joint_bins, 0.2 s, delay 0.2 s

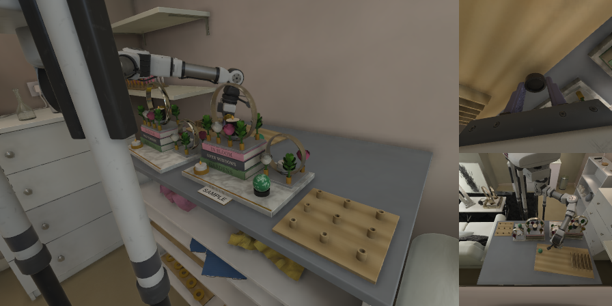R joints -23 96 104 85 85 91 11, 772 -121 56, -8 25 -97, -94 -33 0, 42. Torso joints 661. Base. Camera -133 -405 351, 88 26 -39, 25 -96 -7

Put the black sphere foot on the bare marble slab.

113 142 115 148 115 137 126 86 128 128 128 128
